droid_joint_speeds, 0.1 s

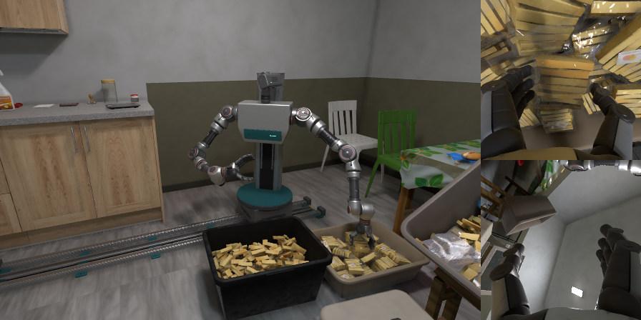R joints 29 34 -63 96 -16 43 15, 481 12 634, 0 97 26, -71 -18 68, 122, tips 0 -71 145, 23 69 147, 0 69 147, -23 69 147. L joints 42 55 -109 51 111 -28 87, 363 677 164, 0 0 -100, 16 -99 0, 91, tips 0 57 144, 23 -50 146, 0 -51 146, -23 -52 147. Torso joints 348. Base. Camera 1946 387 1205, -91 -27 -33, -29 96 0

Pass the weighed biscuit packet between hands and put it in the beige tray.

[0.00, 0.00, 0.00, 0.00, 0.00, 0.00, 0.00, 0.03, 0.000, 0.000, 0.000, 0.000, 0.000, 0.000, 0.000, 0.000, 0.000, 0.000, 0.000, 0.000, 0.50, 0.46, -0.45, 0.85, -0.58, 0.09, 0.72, 0.11, 0.000, 0.000, 0.000, 0.000, -0.035, 0.001, 0.000, -0.035, 0.001, 0.000, -0.043, 0.001, 0.000, 0.000, 0.000, 0.00]
